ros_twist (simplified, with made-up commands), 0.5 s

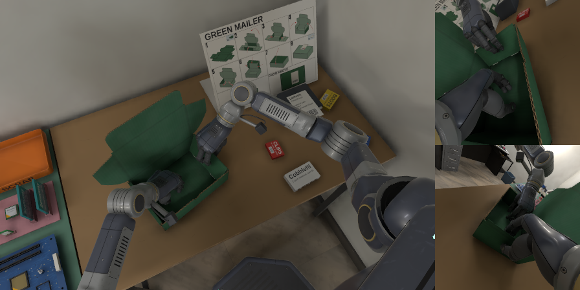R 511 -120 56, -1 16 -99, -8 98 16, 15, tips 15 33 123, 24 63 125, 5 62 123, -10 41 59, -22 41 54. L 502 40 17, 0 0 -100, -34 94 0, 30, tips 14 -24 124, 23 -68 125, 7 -70 125, -10 -40 66, -21 -39 60. Base. Camera 186 113 883, 37 -30 -88, -63 -77 -1

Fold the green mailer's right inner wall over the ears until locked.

right_twist: {linear: {x: 0.001, y: -0.006, z: -0.035}, angular: {x: -0.24, y: -0.03, z: 0.00}}
right_gripper: {position: 0.001}
right_thumb: {thumb_x: 0.003, thumb_y: 0.010, thumb_z: -0.009}
right_index: {index_x: -0.002, index_y: -0.005, index_z: -0.003}
right_middle: {middle_x: 0.001, middle_y: -0.005, middle_z: -0.004}
right_ring: {ring_x: 0.000, ring_y: 0.001, ring_z: -0.002}
right_little: {little_x: 0.001, little_y: 0.000, little_z: -0.002}
left_twist: {linear: {x: -0.001, y: 0.000, z: 0.000}, angular: {x: 0.00, y: 0.00, z: 0.00}}
left_gripper: {position: 0.031}
left_thumb: {thumb_x: 0.001, thumb_y: -0.002, thumb_z: 0.000}
left_index: {index_x: 0.002, index_y: -0.001, index_z: 0.002}
left_middle: {middle_x: -0.002, middle_y: 0.000, middle_z: 0.000}
left_ring: {ring_x: 0.000, ring_y: 0.000, ring_z: 0.000}
left_little: {little_x: 0.000, little_y: 0.000, little_z: 0.000}
cmd_vel: {linear: {x: 0.000, y: 0.000}, angular: {z: 0.000}}
